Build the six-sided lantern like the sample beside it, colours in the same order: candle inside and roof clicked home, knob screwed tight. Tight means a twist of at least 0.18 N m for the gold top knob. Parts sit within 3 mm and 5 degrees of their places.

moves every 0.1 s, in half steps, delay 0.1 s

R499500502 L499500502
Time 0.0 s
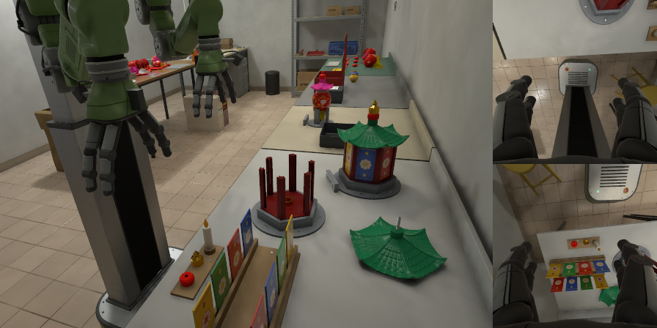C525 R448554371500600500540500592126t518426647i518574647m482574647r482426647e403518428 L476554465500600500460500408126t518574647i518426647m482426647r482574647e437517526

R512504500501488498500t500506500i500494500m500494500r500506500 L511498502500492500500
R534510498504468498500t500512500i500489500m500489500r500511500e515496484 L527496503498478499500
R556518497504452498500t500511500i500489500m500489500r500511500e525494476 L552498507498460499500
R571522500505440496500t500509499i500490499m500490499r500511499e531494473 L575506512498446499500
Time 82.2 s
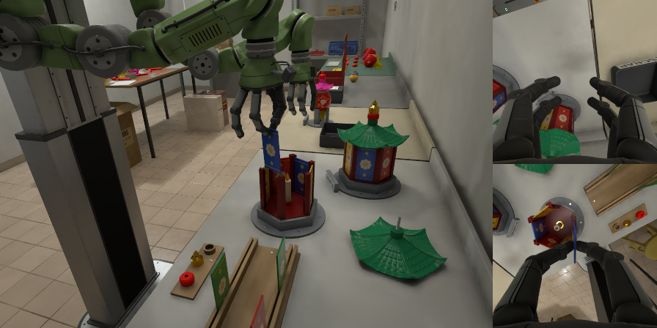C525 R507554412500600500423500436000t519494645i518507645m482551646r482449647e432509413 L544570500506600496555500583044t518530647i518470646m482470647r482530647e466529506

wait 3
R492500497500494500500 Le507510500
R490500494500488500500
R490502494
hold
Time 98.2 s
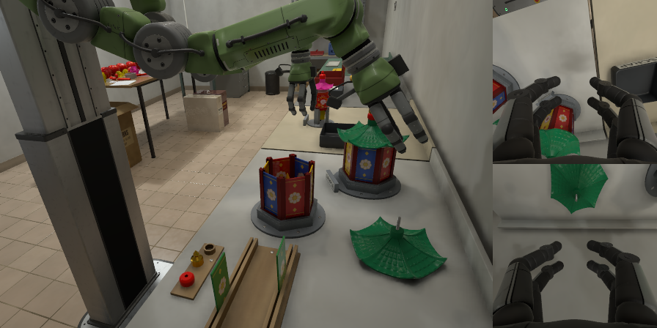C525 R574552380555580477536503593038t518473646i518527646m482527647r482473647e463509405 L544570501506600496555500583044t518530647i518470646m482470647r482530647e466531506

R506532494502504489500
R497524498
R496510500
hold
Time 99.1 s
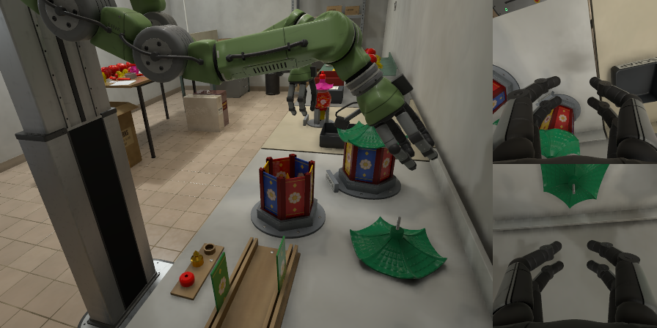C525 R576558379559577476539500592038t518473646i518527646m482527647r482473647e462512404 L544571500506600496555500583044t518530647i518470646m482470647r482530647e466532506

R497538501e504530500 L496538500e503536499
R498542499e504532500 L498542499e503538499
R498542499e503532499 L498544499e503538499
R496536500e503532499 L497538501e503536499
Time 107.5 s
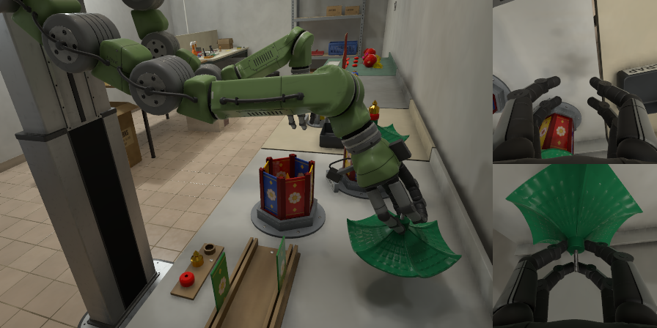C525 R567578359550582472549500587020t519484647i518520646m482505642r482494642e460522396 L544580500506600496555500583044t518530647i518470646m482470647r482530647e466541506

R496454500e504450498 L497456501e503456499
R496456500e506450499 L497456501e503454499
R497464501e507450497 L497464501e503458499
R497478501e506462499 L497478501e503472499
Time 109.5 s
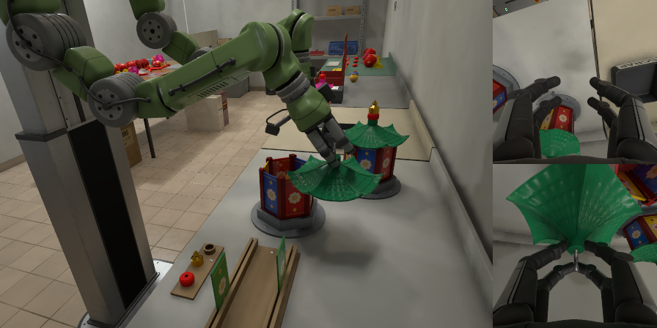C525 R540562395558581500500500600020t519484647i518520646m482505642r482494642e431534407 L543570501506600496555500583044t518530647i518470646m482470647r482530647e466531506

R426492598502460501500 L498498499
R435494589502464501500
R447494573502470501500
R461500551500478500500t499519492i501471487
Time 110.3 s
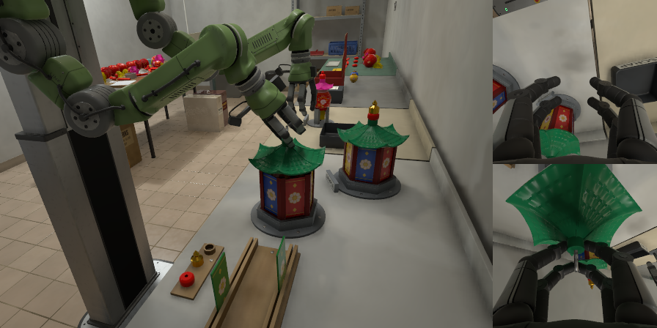C525 R524562418555582518469500595020t518484647i518519646m482505642r482494642e417539412 L544570500506600496555500583044t518530647i518470646m482470647r482530647e466530506

R497504501t500518492i500473487m500487493r500513494
hold
hold
hold
hold
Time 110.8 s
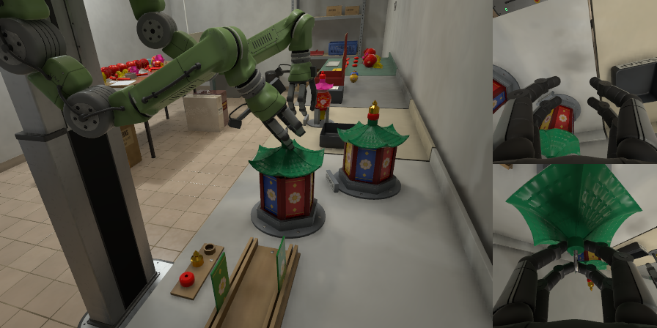C525 R524563419555582518469499595020t518484647i518519646m482505642r482494642e417539412 L544570500506600496555500583044t518530647i518470646m482470647r482530647e466531506

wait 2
R497498501500504500500
R496500502499506502500
R496504502
R499508502
hold
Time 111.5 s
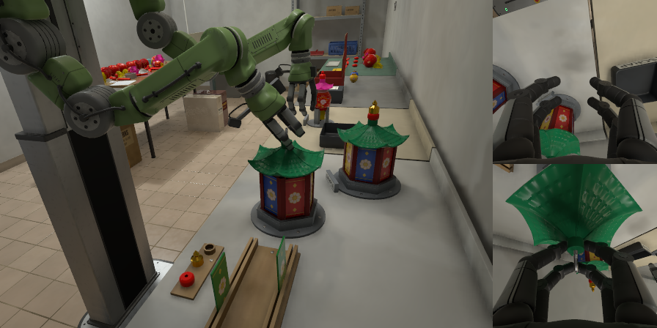C525 R524564419554582517471500596020t518484647i518519646m482505642r482494642e417539412 L544570500506600496555500583044t518530647i518470646m482470647r482530647e466531506

hold
hold
Rt500522490i499467484m500482490r500518490
R496500500t500533481i500454470m500469478r500531478
Rt500537477i500450463m500465472r500535472
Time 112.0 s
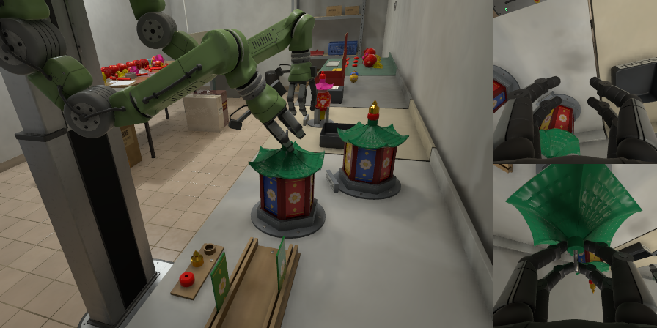C525 R524564419554582517471500596020t518484647i518519646m482505642r482494642e417539412 L544570500506600496555500583044t518530647i518470646m482470647r482530647e466530506

R497500501i499449463m500464472r500536472
R498502499
R498504499
R498506499
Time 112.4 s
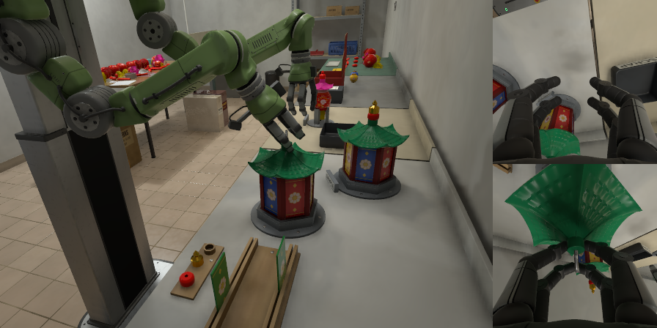C525 R524565419554582517471500596019t518485646i518519646m482504642r482495642e417539412 L544570500506600496555500583044t518530647i518470646m482470647r482530647e466531506

R497508501
R496510500
R496514500
R496518500
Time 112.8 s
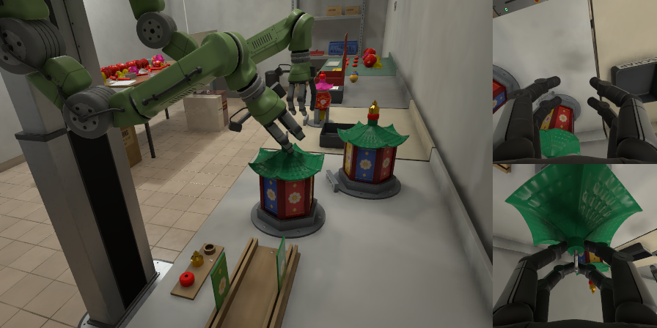C525 R524566419555582517471499596019t518485646i518519646m482504642r482495642e417539412 L543570500506600496555500583044t518530647i518470646m482470647r482530647e466530506

R496522500
R496526500
R497530498t500538476i500450465
R497532498
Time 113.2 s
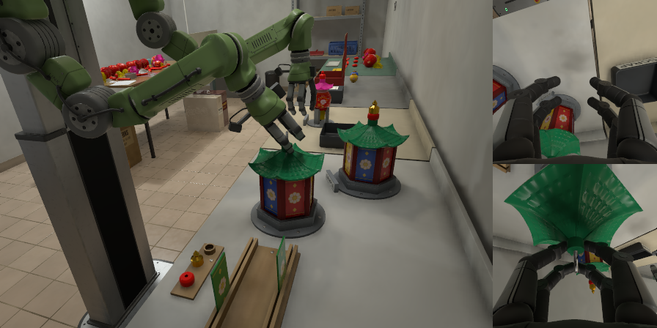C525 R524566419555582517471499596019t518484646i518519646m482504642r482495642e417539412 L543570501506600496555500583044t518530647i518470646m482470647r482530647e466530506

R496536500
R498500499499500502500
hold
hold
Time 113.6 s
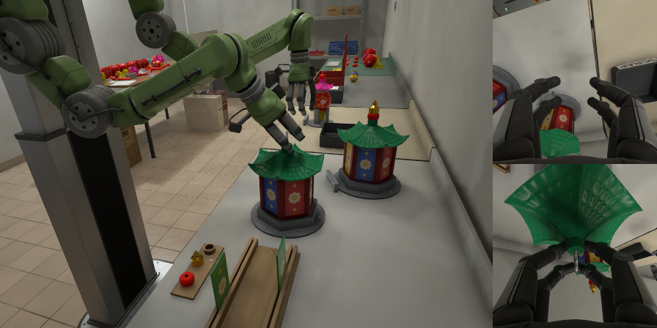C525 R524566419554582518471498596019t518485646i518519646m482504642r482495642e417539412 L543570500506600496555500583044t518530647i518470646m482470647r482530647e466531506

hold
hold
hold
R496500500t500523489i500468485m500478487r500522487
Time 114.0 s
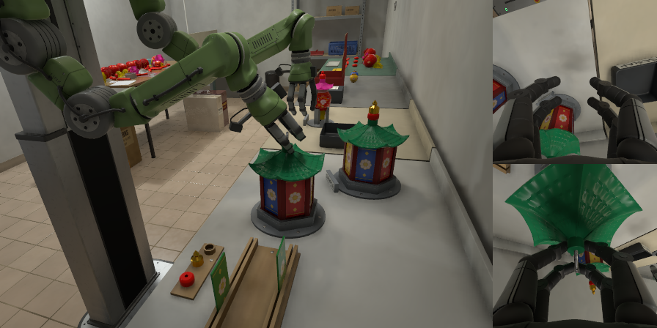C525 R524566419554582517471499596019t518485646i518519646m482504642r482495642e417539412 L543570500506600496555500583044t518530647i518470646m482470647r482530647e466531506

Rt500502499i500496499m500497499r500503499 L498500499
Rt500499500i500501500m500501500r500499500
Rt500499500i500501500r500499500
Rt500499500i500501500m500501500r500499500
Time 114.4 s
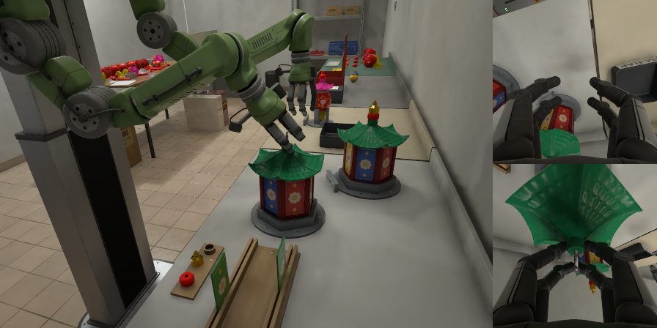C525 R524566419554582517471499596023t518482647i518521646m482506643r482493643e417539412 L544570500506600496555500583044t518530647i518470646m482470647r482530647e466531506

Rt500498500i500502500m500501500r500499500
Rt500492500i500508500m500512502r500489502
Rt500489500i500510500m500517503r500484503
Rt500492500i500507500m500517503r500484503
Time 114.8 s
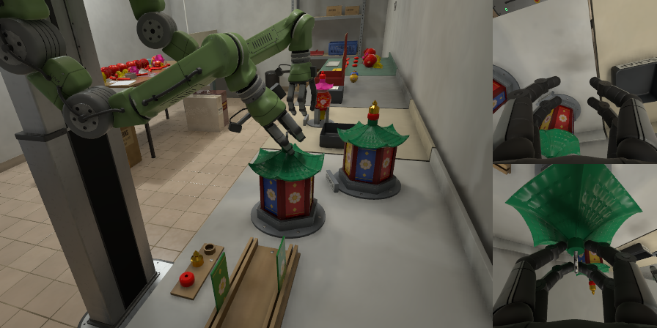C525 R524566419554582517471499596037t518475647i518527647m482515644r482484644e417539412 L544570500506600496555500583044t518530647i518470646m482470647r482530647e466531506

Rt500497500i500501500m500512502r500489502
R497494501i500498500r500494501
R497478501
R497456498500502500500r500498500
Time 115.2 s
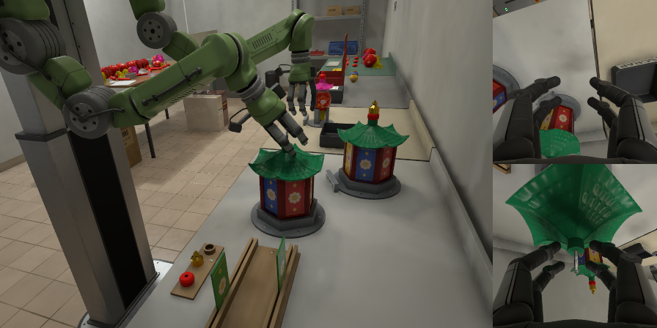C525 R524564419555582517471499596041t518472647i518529647m482527646r482474646e417539412 L544570500506600496555500583044t518530647i518470646m482470647r482530647e466531506

R495436492502510504500m500501500
R493428481506516506500
R486446470507518507500
R477478457508520510500
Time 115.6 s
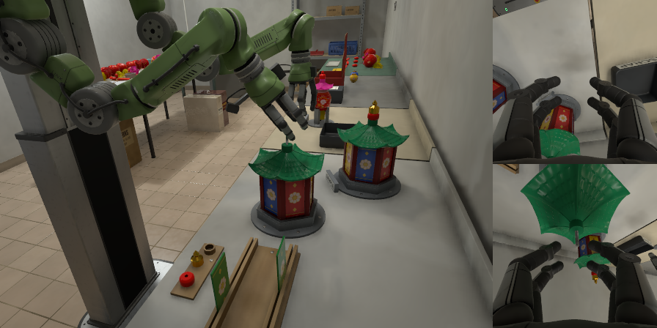C525 R523551415553583514481495598041t518472647i518528647m482527646r482473646e421536411 L544570500506600496555500583044t518530647i518470646m482470647r482530647e466531506

R463516439509524513500
R453542425509530515500
R441560420510534518500
R434566421509536520500
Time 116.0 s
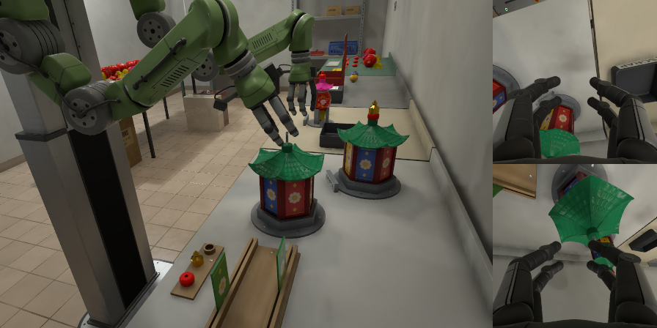C525 R513559400546588510503487599041t518472647i518528647m482527646r482472646e416537409 L544570500506600496555500583044t518530647i518470646m482470647r482530647e466531506

R429572422508538521500
R427572425508538521500
R425572427507536523500
R423572430506536525500
